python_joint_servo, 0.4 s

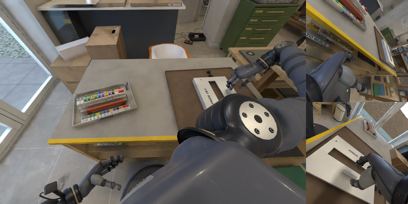R joints 104 124 -98 69 117 -100 -103, 120 -684 102, -1 0 -100, 62 78 0, 42, tips 15 18 125, 23 75 125, 7 75 125, -10 40 66, -21 39 60. L joints -20 19 -13 127 75 -76 35, 236 9 23, -60 -78 -18, -76 49 42, 96, tips 15 12 123, 21 -106 124, 4 -106 125, -13 -107 122, -28 -104 102. Torso joints 582. Base. Head -43 53. Camera 105 -51 546, 44 -41 -80, -68 -73 0
right.servo_j([1.815, 2.168, -1.714, 1.197, 2.043, -1.753, -1.801])
right.gripper.move(0.042)
right.move_thumb(0.015, 0.018, 0.125)
right.move_index(0.023, 0.075, 0.125)
right.move_middle(0.007, 0.075, 0.125)
right.move_ring(-0.010, 0.040, 0.066)
right.move_little(-0.021, 0.039, 0.060)
left.servo_j([-0.344, 0.336, -0.227, 2.215, 1.316, -1.331, 0.603])
left.gripper.move(0.096)
left.move_thumb(0.015, 0.012, 0.123)
left.move_index(0.021, -0.106, 0.124)
left.move_middle(0.004, -0.106, 0.125)
left.move_ring(-0.013, -0.107, 0.122)
left.move_little(-0.028, -0.104, 0.102)
torso.move(0.582)
base.move(0.000, 0.000, 0.000)
head.move(-0.748, 0.919)

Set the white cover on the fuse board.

right.servo_j([1.836, 2.167, -1.763, 1.188, 2.038, -1.725, -1.825])
right.move_thumb(0.015, 0.019, 0.124)
right.move_ring(-0.010, 0.040, 0.065)
left.servo_j([-0.344, 0.335, -0.227, 2.215, 1.315, -1.331, 0.604])
head.move(-0.747, 0.919)
